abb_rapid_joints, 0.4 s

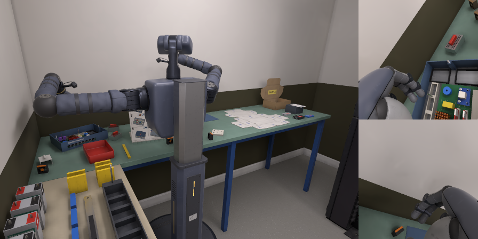R joints 111 46 -82 106 74 -99 73, 545 -210 329, 0 0 -100, 95 -30 0, 29, tips 15 25 124, 24 69 125, 7 69 125, -10 40 66, -21 39 60. L joints 81 93 -68 100 107 -69 -24, 455 475 214, 0 1 -100, -86 50 1, 40, tips 15 -19 125, 23 -74 126, 6 -73 126, -10 -40 66, -22 -39 60. Torso joints 693. Base. Camera -887 468 547, 84 -45 -31, -47 -88 1
T_ROB_R: MoveAbsJ [110.7,46.2,-81.6,105.8,74.1,-99.1,72.6], vmax, fine, tool0;
T_ROB_R: g_MoveTo 29.3;
T_ROB_R: Set_thumb [15.4,24.9,124.1];
T_ROB_R: Set_index [23.5,69.4,125.5];
T_ROB_R: Set_middle [6.6,69.1,125.2];
T_ROB_R: Set_ring [-9.9,40.5,66.4];
T_ROB_R: Set_little [-21.2,38.9,59.7];
T_ROB_L: MoveAbsJ [81.0,93.3,-68.0,99.9,107.1,-69.0,-24.4], vmax, fine, tool0;
T_ROB_L: g_MoveTo 39.6;
T_ROB_L: Set_thumb [15.0,-18.7,124.6];
T_ROB_L: Set_index [23.3,-73.7,125.7];
T_ROB_L: Set_middle [5.9,-72.9,125.5];
T_ROB_L: Set_ring [-9.7,-40.4,65.9];
T_ROB_L: Set_little [-21.5,-39.0,59.8];
Set_torso [693.2];
Set_base [0.0,0.0,0.0];

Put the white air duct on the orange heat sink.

T_ROB_R: MoveAbsJ [110.7,46.3,-81.6,106.0,74.1,-99.1,72.7], vmax, fine, tool0;
T_ROB_R: Set_thumb [15.6,25.4,124.1];
T_ROB_R: Set_index [24.0,69.0,124.9];
T_ROB_R: Set_little [-21.0,38.9,59.8];
T_ROB_L: MoveAbsJ [85.1,106.5,-72.3,114.8,87.1,-65.6,16.2], vmax, fine, tool0;
T_ROB_L: g_MoveTo 19.0;
T_ROB_L: Set_thumb [15.0,-29.2,124.7];
T_ROB_L: Set_index [23.3,-61.9,125.2];
T_ROB_L: Set_middle [5.9,-62.3,125.0];
T_ROB_L: Set_little [-21.3,-39.0,59.9];
